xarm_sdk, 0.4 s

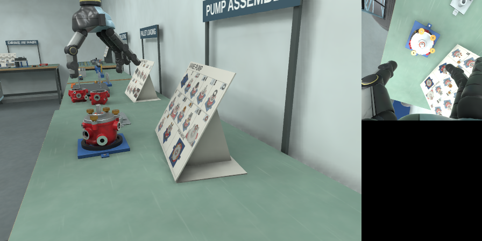R 500 -201 265, 1 0 -100, 95 32 0, 124, tips 0 -75 176, 30 125 157, 0 73 178, -30 124 157. Base. Camera 378 -1063 338, 40 87 -28, 91 -42 -2
arm.set_servo_cartesian([500.2, -201.2, 264.7, 179.8, 0.4, 108.7])
arm.set_gripper_position(694)
arm.move_thumb(0.0, -75.1, 175.8)
arm.move_index(30.3, 124.6, 157.1)
arm.move_middle(0.0, 72.5, 177.9)
arm.move_ring(-30.3, 124.4, 157.3)
base.move(0.0, 0.0, 0.0)

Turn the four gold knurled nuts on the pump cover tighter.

finish()
